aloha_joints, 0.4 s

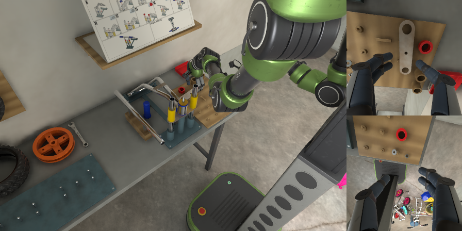R joints 6 -21 118 40 -106 81, 310 -180 143, 0 0 -100, 18 -98 0, 62, tips 0 -41 150, 12 39 151, -12 39 150. L joints -40 19 61 -29 -50 -131, 527 -99 66, 0 -1 -100, 100 -7 0, 49, tips 0 34 146, 12 -32 147, -12 -32 146. Torso joints 795. Base. Camera -62 656 960, 44 -46 -77, -69 -72 4
[-0.694, 0.332, 1.064, -0.509, -0.865, -2.284, 0.39, 0.000, 0.034, 0.146, 0.012, -0.032, 0.147, -0.012, -0.032, 0.146, 0.112, -0.374, 2.058, 0.691, -1.844, 1.421, 0.49, 0.000, -0.041, 0.150, 0.012, 0.039, 0.151, -0.012, 0.039, 0.150, 0.795, 0.000, 0.000, 0.000]

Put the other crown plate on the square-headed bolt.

[-0.694, 0.332, 1.063, -0.509, -0.865, -2.284, 0.39, 0.000, 0.034, 0.146, 0.012, -0.033, 0.147, -0.012, -0.033, 0.146, 0.112, -0.374, 2.058, 0.691, -1.844, 1.421, 1.00, 0.000, -0.075, 0.146, 0.012, 0.074, 0.147, -0.012, 0.074, 0.147, 0.795, 0.000, 0.000, 0.000]
